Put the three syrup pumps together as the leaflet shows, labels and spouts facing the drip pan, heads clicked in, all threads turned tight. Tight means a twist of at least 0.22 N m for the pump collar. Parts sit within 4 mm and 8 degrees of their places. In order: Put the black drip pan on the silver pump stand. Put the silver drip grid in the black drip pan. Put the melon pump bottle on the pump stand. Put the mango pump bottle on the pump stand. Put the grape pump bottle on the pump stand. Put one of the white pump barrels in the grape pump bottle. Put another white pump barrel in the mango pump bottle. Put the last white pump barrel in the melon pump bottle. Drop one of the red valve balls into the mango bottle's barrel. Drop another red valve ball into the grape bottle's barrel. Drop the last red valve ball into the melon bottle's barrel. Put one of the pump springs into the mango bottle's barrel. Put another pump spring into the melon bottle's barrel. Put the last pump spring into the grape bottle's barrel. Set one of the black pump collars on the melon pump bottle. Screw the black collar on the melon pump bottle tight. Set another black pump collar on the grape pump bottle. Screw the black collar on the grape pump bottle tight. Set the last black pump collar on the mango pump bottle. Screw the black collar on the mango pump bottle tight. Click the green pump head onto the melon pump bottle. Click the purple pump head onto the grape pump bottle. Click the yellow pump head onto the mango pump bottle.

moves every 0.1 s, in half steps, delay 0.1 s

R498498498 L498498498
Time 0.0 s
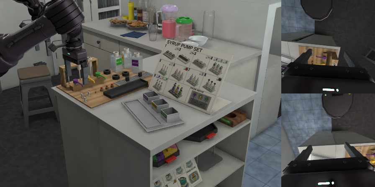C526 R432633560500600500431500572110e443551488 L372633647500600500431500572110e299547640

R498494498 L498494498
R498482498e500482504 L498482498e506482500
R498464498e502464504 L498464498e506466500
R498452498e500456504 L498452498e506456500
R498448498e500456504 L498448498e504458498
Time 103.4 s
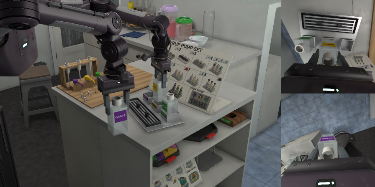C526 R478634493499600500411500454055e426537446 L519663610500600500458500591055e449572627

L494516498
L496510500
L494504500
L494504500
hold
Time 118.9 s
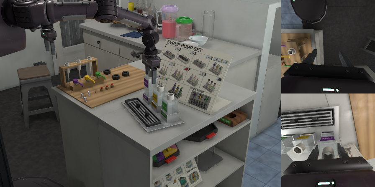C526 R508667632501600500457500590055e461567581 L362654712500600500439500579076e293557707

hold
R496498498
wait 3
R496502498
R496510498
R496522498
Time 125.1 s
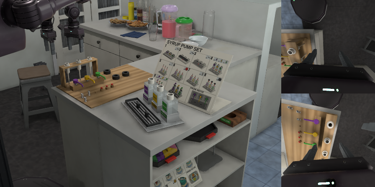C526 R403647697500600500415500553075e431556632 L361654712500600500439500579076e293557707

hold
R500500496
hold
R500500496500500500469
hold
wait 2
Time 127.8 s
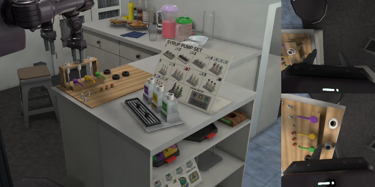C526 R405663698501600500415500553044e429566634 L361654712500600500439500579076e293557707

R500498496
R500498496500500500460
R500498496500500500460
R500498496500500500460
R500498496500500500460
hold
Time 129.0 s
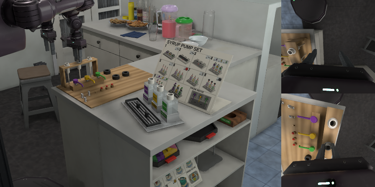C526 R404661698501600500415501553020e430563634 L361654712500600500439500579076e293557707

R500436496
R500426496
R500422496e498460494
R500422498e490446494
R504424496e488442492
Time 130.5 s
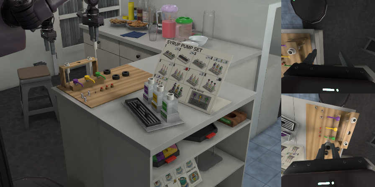C526 R438627677500600500416500555020e449540603 L362654712500600500439500579076e293557707

R595500436e525504445
R597500436500502500500e521506446
R597500436
R595500438
R595500438498502498500
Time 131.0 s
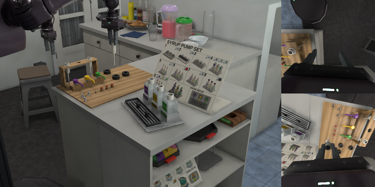C526 R465627660500600501417499555020e455541586 L362654712500600500439500579076e293557707

R597500438e507504472
R595500438e506508476
R595498438
R595500438500502500500
R587500442
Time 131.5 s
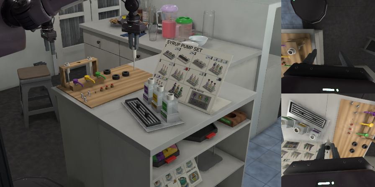C526 R492628643500600500417500556020e458544578 L362654712500600500439500579076e293557707

R575500450
R555498463
R534496477
R514496488
R502498494
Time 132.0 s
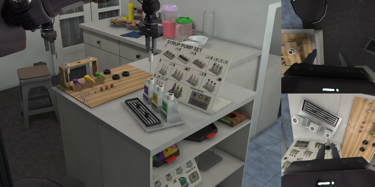C526 R509628632500600500418500557020e458546579 L362654712500600500439500579076e293557707

hold
hold
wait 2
R494496500
R490496502
hold
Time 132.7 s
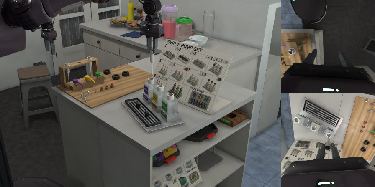C526 R509628632500600500418500557020e458546578 L362654712500600500439500579076e293557707

R494498500
hold
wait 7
R494502498
R492508498
R492516498
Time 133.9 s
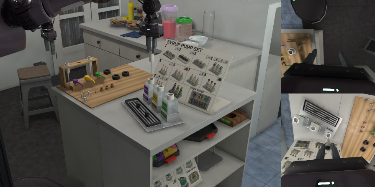C526 R508629632500600500418500557020e458547578 L362654712500600500439500579076e293557707

R494522498
R494528498e502508510
R496532500
R496540500
R496550498e506532508
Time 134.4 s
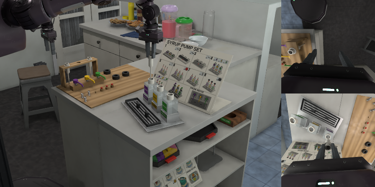C526 R508637632500600500418500557020e459550578 L362654712500600500439500579076e293557707

R496556498e508542508
R498560498e506542510
R496560498e504536514
R496558498e504538514
R496550500e504538514
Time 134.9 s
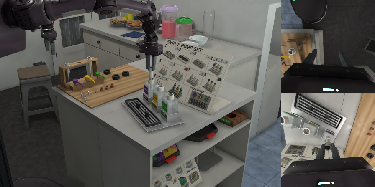C526 R508653632500600500418500557020e461560579 L362654712500600500439500579076e293557707

R496544498
R496528498
R496512500
hold
hold
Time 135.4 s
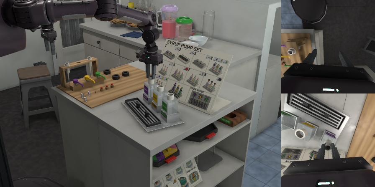C526 R508662632500600500418500557020e461564580 L362654712500600500439500579076e293557707

hold
R496498498500502500520 L498498500500500500468
hold
hold
hold
hold
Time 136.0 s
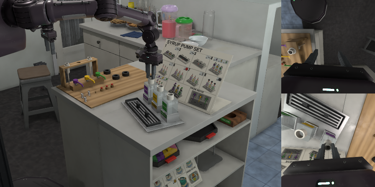C526 R508662632500600500418500557027e461564580 L362654712500600500439500579054e293557707

hold
hold
hold
R498492500 L502498494
R498484500 L510496484
R494472500 L529492471500496500500
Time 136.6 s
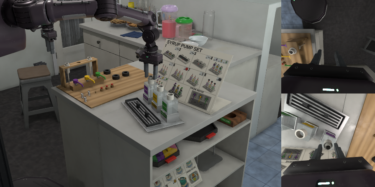C526 R508661633500600500418500557040e461564580 L363653710500600500439500579044e294557707

R486460500 L547488453500494500500
R470460507 L565482437500494500500e574478488
R450468515500498498500 L578480426500494500500e584474482
R426484522 L578478426500494498500e584490478
R403502530e500496498 L567482431500494500500e574500478
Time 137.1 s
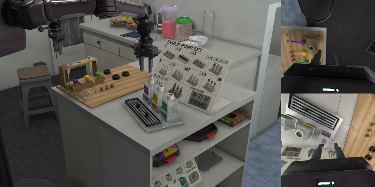C526 R498653636501600500418500557040e461560575 L381649693500600500435500576044e312554703

R389514536e500500508 L551486449500494500500e560500479
R385518540500498502500e500504518 L533490467
R391518538e499508526 L516494482500498498500
R403516532500498500500e499508526 L506496492
R424512522e500506524
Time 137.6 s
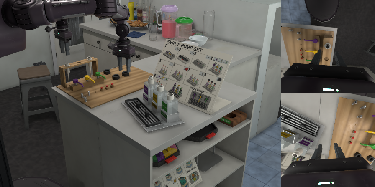C526 R469658646501600500417501556040e461561578 L390647685500600500432500574044e322554700

R450508513e498502524
R472504507e498500518
Re500506508
R496496500
hold
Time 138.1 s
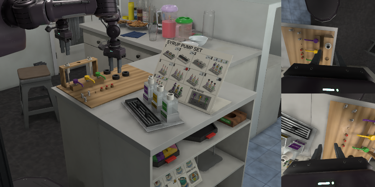C526 R462659648500600500417500556040e461562580 L391647685500600500432500574044e322553700

hold
hold
hold
R500498500 L496498500
hold
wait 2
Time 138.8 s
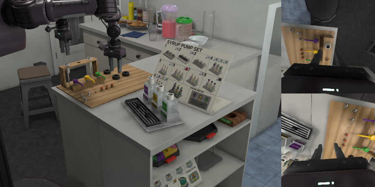C526 R463659648500600500417500556040e461562580 L390647685500600500432500574044e322553700

L496510500
L496524500
L496542500
L496556500
L496556500
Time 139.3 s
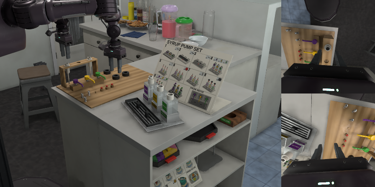C526 R463659648500600500417500556040e461562580 L390656685500600500432500574044e323559700

L498546500500500500500
L498528498
L496512498
L496504498
hold
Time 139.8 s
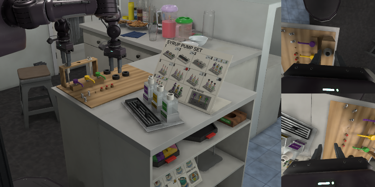C526 R463659648500600500417500556040e461562580 L390663685500600500432500574044e324563700

L498500500
hold
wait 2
R496496498500500500504 L496498498500500500460
L496498498500500500460
L498498500500500500460
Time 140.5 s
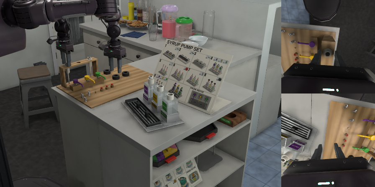C526 R463659648500600500417500556040e461561580 L390663685500600500432500574044e324563700

R498498500 L498498500
hold
L496498498500500498468
hold
L496500500500500500500
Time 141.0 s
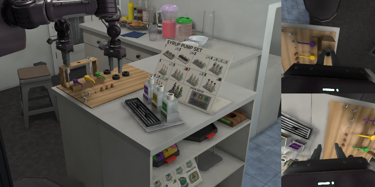C526 R463659648500600500417500556044e461561580 L390663685500600500432500574021e324563700

L498494500
L498486500
R494498504 L498470500
R486496514 L496452500e496468498
R471490531e493496540 L494436500
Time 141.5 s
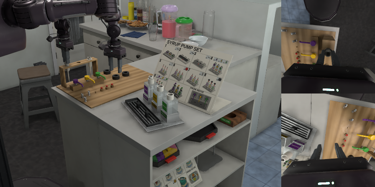C526 R462659650500600500417500556044e461562581 L390657686500600500432500574021e323559700

R457486553e489492560 L496424498
R445482573e482492578 L496418500e492452494
R434482585500498500500e474496589 L496416500e492440488
R430480591e466498595 L492420504e490436484
R430480591e456498595 L484430510e484442486
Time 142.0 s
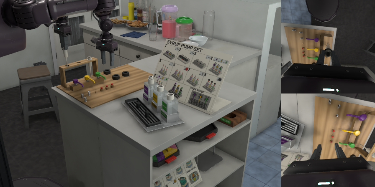C526 R447655670500600500416500555044e455560601 L390635686500600500432500574021e319544698

R430480593e448498595 L469444525e468456495
R428480591 L449464543e450474507
R428480593500498500500 L429482561500502500500e434490515
R428480595e416498590 L414498574e422500518
R432480587e410492582 L412504576500502500500e426504514
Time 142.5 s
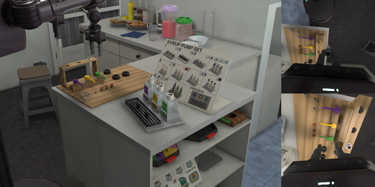C526 R429650696500600499416500554044e438559626 L375627699500600500433500574021e303537700

R440480577e409494570 L421504568
R457486555e421506554 L439502549
R475490534e445512535 L461500531
R490494514 L482500516
R496498502
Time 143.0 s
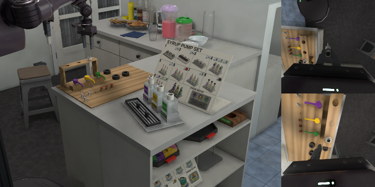C526 R418647711500600500416500554044e422558638 L361628713500600500434500575021e290538701

hold
L500498496500502500500
hold
hold
R500498496
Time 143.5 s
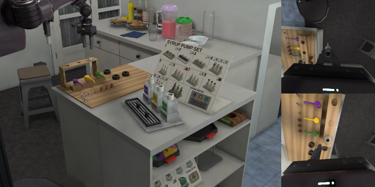C526 R418647711500600500416500554044e421559638 L361628713500600500434500575021e290538701

hold
hold
L504498496
L506498494
hold
hold
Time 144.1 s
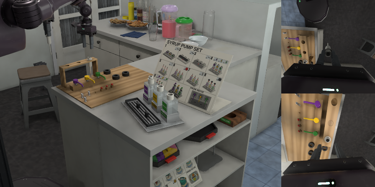C526 R418647711500600500416500554044e421559638 L361628712500600500434500575021e290538701

hold
R502510494
R502524494500498500500
R502542494
R500556496
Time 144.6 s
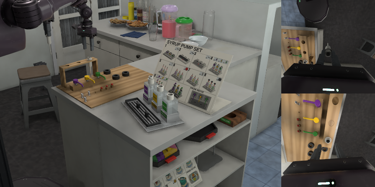C526 R418652711500600500415500553044e421562639 L361628712500600500434500575021e290538701

R500556496
R500546496
R500528494
R500512494
R500504494
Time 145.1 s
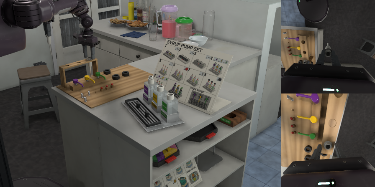C526 R418663711500600500415500553044e419569640 L361628712500600500434500575021e290538701

R500502494
hold
hold
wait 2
R500498492
R502498490
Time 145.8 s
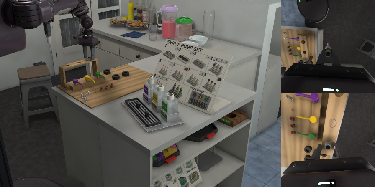C526 R418663711500600500415500553044e420569640 L361628712500600500434500575021e290538701

hold
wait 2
R500498494500500500460
R500498494500500500460
R500498494502500500460
hold
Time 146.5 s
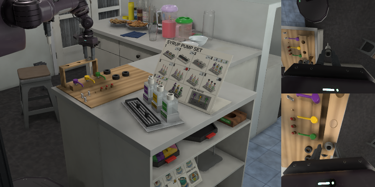C526 R419663710500600500415500553030e421568639 L361628712500600500434500575021e290538701

R500498496500500500470
hold
hold
R500490494
R500480494
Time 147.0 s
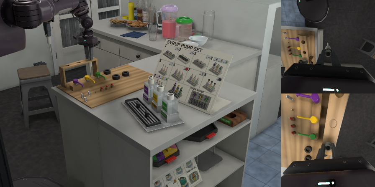C526 R419663710500600500415500553020e421568639 L361628712500600500434500575021e290538701

R502462494
R500446494
R500430494
R500422494e496458498
R500418494e490448498
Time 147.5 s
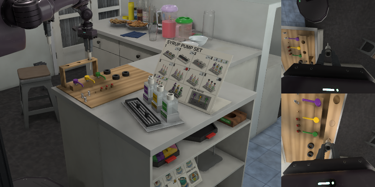C526 R419647710500600500415500553020e423559637 L361628712500600500434500575021e290538701

R500420494e486448498
R504424488e492450492
R508434478e502450484
R519450456500502500500e527458471
R531466435e553468451
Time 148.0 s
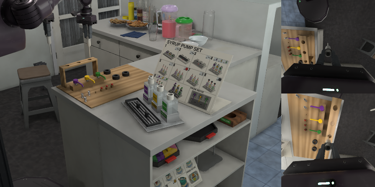C526 R421629706501600500416501554020e426544632 L361628713500600500434501575021e290538701

R542482411e571480435
R550494399500502502500e578488422
R546500403e566494425
R540500415498502500500e547498437
R527500441e529500457
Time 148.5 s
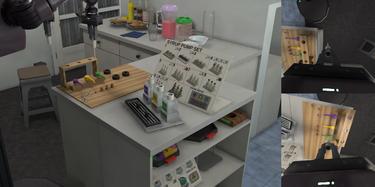C526 R433627682500600501417500555020e445540610 L362628712500600500434500575021e290538701

R515500464
R504498484
R500498494
hold
hold
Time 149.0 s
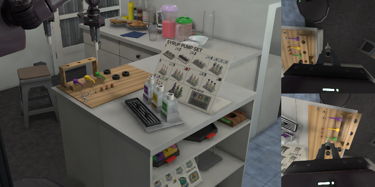C526 R435627677500600500417500555020e447540606 L362628712500600500434500575021e291538701

hold
hold
R498500500
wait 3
R498498498 B500498499
B499492497
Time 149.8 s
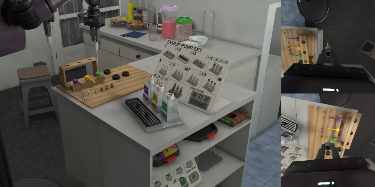C526 R435627678500600500417500555020e448540606 L362628712500600500434500575021e291538701

B497483495
B495474492
B494466489
B493459486
B491453484
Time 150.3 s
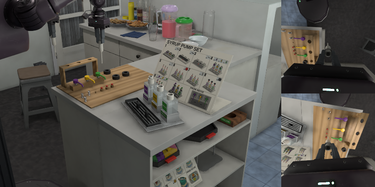C526 R447627666500600500418501558020e460540591 L375628703500600500436500577021e306538692

B490447483
B490443482
B489441480
B488439479
B488438479
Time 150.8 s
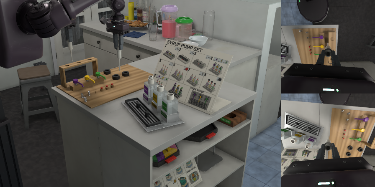C526 R474627636500600500423500563020e482540560 L405628678500600500442500581021e337538671

B489438480
B489440480
B490444482
B490449483
B491454485
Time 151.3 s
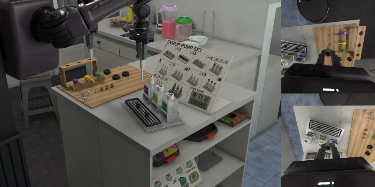C526 R502627601500600500427500569020e503540526 L436628648500600500448500586021e366538648

B493460487
B495468489
B496476492
B497484495
B499492498
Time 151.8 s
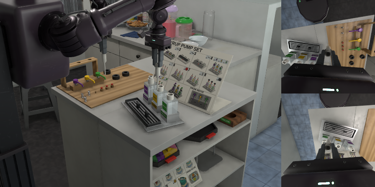C526 R516627581500600500430500572020e513540509 L452628631500600500452500588021e380538636

B502492498
B505483496
B509469493
B512457490
B514452489
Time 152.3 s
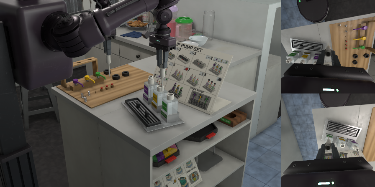C526 R524627576501600499431501573020e524540500 L461628626501600499453501588021e395538629

B513453490
B511461492
R482494508500500498500 B508474494
B503490497
R486494508
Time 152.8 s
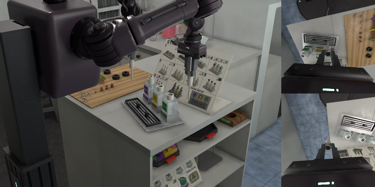C526 R548627559500600501434499575020e540540487 L486628611499600500456500590021e413538621

hold
hold
hold
hold
hold
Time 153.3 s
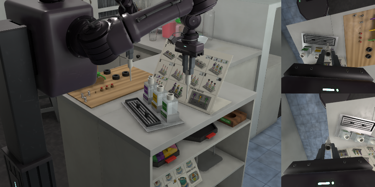C526 R546627560500600500434500575020e539540487 L484628613500600500456500590021e413538621

hold
hold
hold
L508498498
L526498497
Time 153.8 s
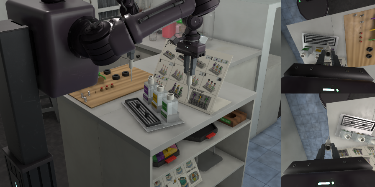C526 R546627560500600500434500575020e539540487 L484628612500600500456500590021e414538620

L548498493
L568498491502502500500
L586498492504502498500
L594498492
L590496492
